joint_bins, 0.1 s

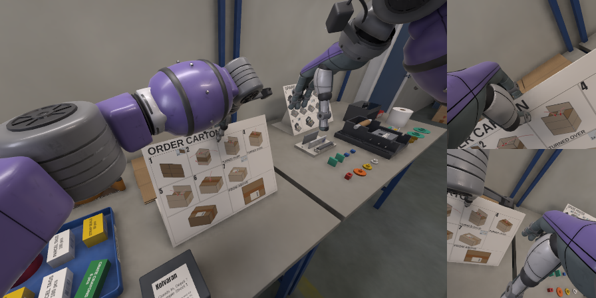R joints 115 57 -51 110 -106 103 -135, 502 -245 375, 0 0 -100, 100 0 0, 96, tips 15 -12 123, 21 106 124, 4 106 125, -13 107 122. L joints 120 -5 -84 57 46 -92 83, 653 -65 258, 12 5 -99, -91 -41 -13, 1, tips 15 -35 124, 21 -50 124, 4 -51 123, -13 -51 122. Torso joints 433. Base. Head -9 33. Camera 173 -13 516, 83 -13 -54, -15 -99 0

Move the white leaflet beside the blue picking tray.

128 128 128 128 128 128 128 255 128 128 128 128 128 128 128 128 128 128 128 128 133 128 124 134 134 125 134 0 128 128 128 128 128 128 128 128 128 128 128 128 128 128 128 128 128 128
